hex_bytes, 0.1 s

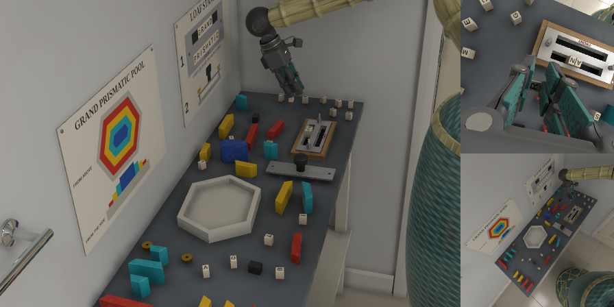R 151 816 1682, 41 91 -8, -25 3 -97, 17. Base. Camera 1791, -3 52 85, 100 5 0

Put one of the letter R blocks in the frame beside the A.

8338AD81B9057FA5CEE14800800800
